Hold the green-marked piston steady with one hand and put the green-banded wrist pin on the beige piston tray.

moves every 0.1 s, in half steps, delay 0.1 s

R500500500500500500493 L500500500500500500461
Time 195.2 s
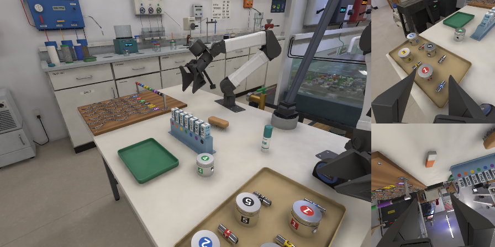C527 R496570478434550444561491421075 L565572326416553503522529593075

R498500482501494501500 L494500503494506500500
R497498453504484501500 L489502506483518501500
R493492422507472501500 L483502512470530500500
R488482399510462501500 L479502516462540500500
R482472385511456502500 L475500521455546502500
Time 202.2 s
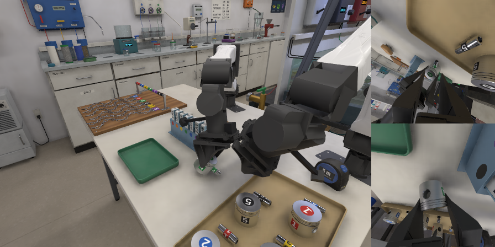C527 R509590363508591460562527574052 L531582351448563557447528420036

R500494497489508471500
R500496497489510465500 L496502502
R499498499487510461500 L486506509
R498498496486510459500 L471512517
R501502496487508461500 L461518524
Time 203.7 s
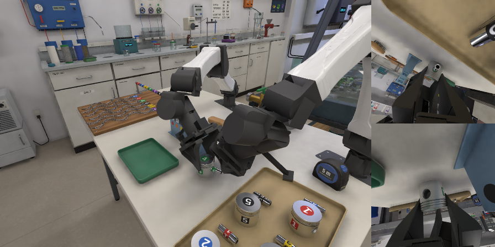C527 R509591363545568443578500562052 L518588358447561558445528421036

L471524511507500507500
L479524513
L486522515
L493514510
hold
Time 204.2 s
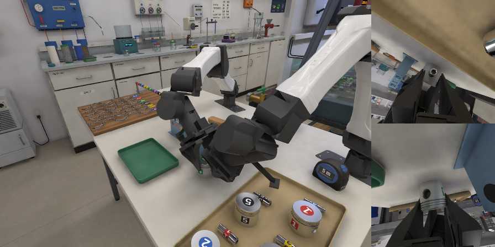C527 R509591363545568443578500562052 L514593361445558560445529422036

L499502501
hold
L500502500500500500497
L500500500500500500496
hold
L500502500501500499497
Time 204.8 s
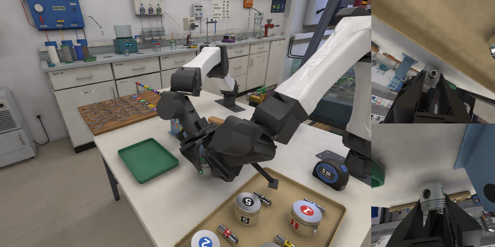C527 R509591363545568443578500562052 L513593361445558560444529422032

hold
L499500501500500500497
hold
L500500500500500500497
hold
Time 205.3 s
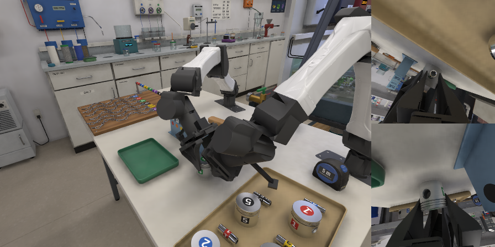C527 R509591363545568443578500563052 L513593361445558560445529422023

L500500500500500500497
hold
L501500501500500500497
hold
L500500500500500500497
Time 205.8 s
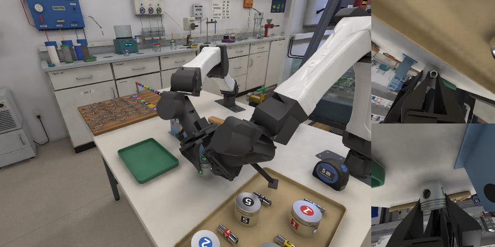C527 R509591363545568443578500562052 L513593361445558561445529422017

hold
L499500499500500500497
hold
hold
L499498499499500501496
L499498499499500501508
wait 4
L503500497499500501509
L508498494
L512498492500496500500
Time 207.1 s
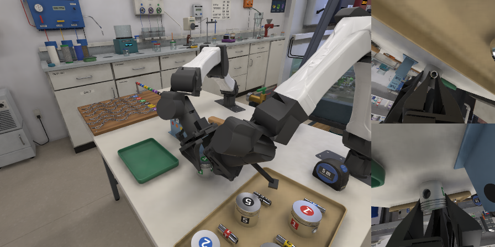C527 R509591363545568443578500562052 L514593361445558561444529422014

L517500491500494500500
L514500491500498500500
L514500491500504500500
L511500488500506500500
L510498490500508500500
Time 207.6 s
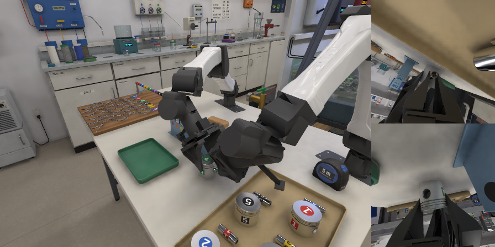C527 R510591362546568443578500563052 L517593359445558560445529422014

L508500491
L508500494500500500500
L506500497500496500500
L504498498500496500500
L503498500
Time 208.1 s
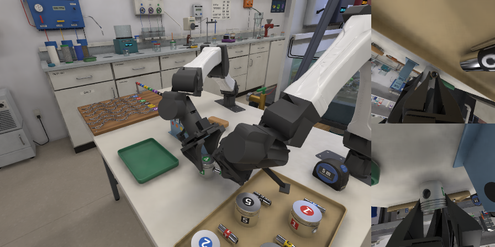C527 R510591362546568443578500563052 L519594357446558561444529422014

hold
hold
L499498499
L500496497500498500490
L512490492496496502500
L528482488492494500500
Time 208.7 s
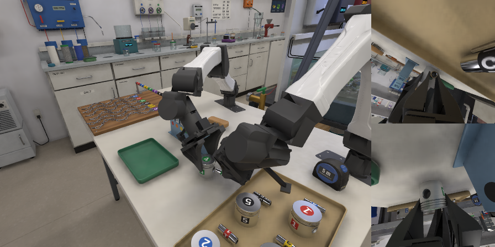C527 R509591362546568443578500563052 L519593357445558560445529422014

L546472480487490502500
L563464474485486502500
L580464470482482502500
L587470472477480501500
L588488476477480501500
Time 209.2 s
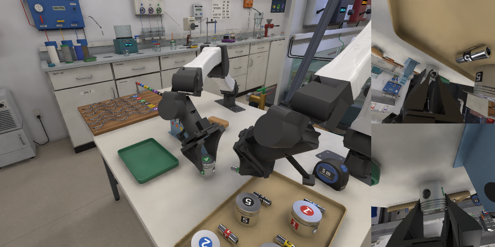C527 R509591362546568443578500563052 L531587352440563549452520415014

L584508480479482499500
L567522486483486501500
L549524491487490502500
L525516493493494502500
hold
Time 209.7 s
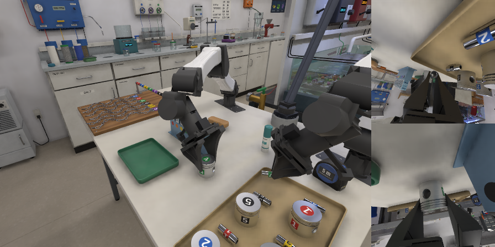C527 R509591362546568443578500563052 L549589348434569530464506407014

L500500497
hold
L499502499499500501509
L496514499
L494526497
L494530497
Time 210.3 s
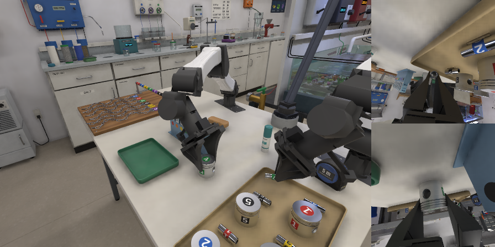C527 R509591362546568443578500563052 L550591347434569529465506406014

L496526499
L496522499
L499518499
L499512499
hold
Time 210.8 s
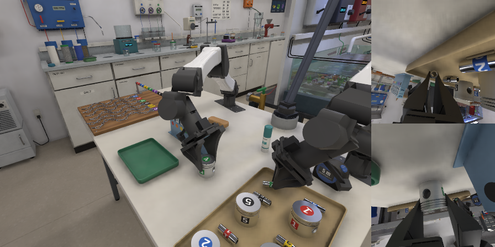C527 R509591362546568443578500563052 L549596347434569529465505406014

L500502500
hold
L501502501501500499513
hold
hold
hold
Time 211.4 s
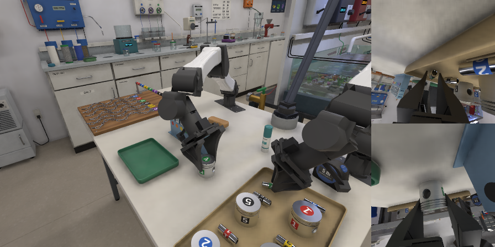C527 R509591362546568443578500563052 L549597347434569529465505407027

hold
hold
hold
R497500500500500500514 L506478500
L510456495
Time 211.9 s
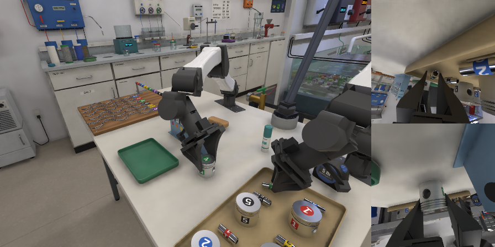C527 R509591362546568443578500563056 L549596347434569529465505406027

L512432492
R500496500 L517422488
R500480500 L518422489
R496460502500502500500 L515432492
R490442507499504501500 L508458497
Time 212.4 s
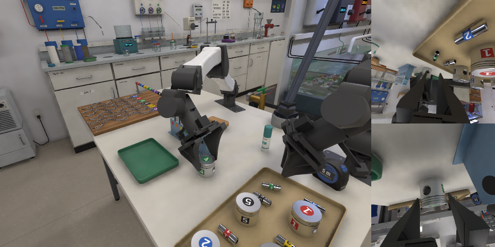C527 R509587362545568442578501562066 L552579345434569529465506406027

R483436512499506504500
R477436516497508506500
R475444518496508504500
R482464513497506503500
hold
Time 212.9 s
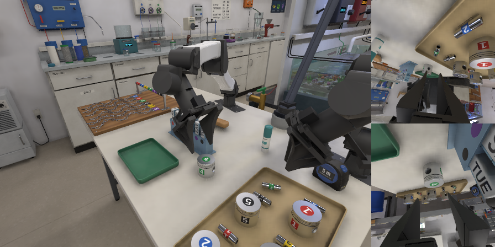C527 R505575365540568439581505559066 L553577344434569529465506406027

hold
hold
hold
hold
hold
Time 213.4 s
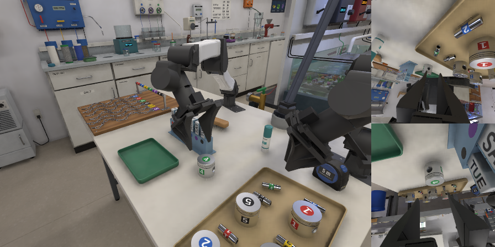C527 R504574366540568439581505558066 L553577344434569529465506406027

hold
hold
hold
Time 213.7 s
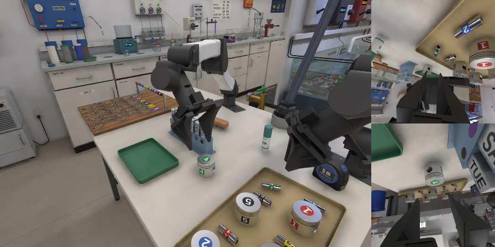C527 R504574366540568439581505558066 L553577344434569529465506406027

hold
hold
hold
hold
hold
hold
hold
hold
hold
hold
hold
hold
hold
hold
hold
hold
hold
hold
hold
L501498501
done
